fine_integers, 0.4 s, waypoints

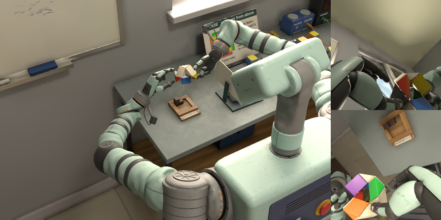R 567 -93 1009, -28 96 2, -7 1 -100, 12, tips 15 22 105, 12 55 105, 5 38 52. L 587 -10 1015, 11 -99 0, -5 0 -100, 25, tips 13 -12 104, 13 -62 106, 6 -38 54. Base. Camera -285 483 1850, 62 -33 -71, -47 -88 0
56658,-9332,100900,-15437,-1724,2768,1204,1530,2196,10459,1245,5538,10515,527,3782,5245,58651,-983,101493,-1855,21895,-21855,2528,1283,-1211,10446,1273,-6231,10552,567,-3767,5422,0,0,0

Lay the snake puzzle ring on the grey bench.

57131,-8451,96900,-16589,-3196,1102,0,1429,3395,10159,1462,4329,10150,526,3788,5244,57375,1291,101893,-1218,21466,-21908,3217,1286,-850,10453,1275,-7004,10543,568,-3711,6145,52,48,-6
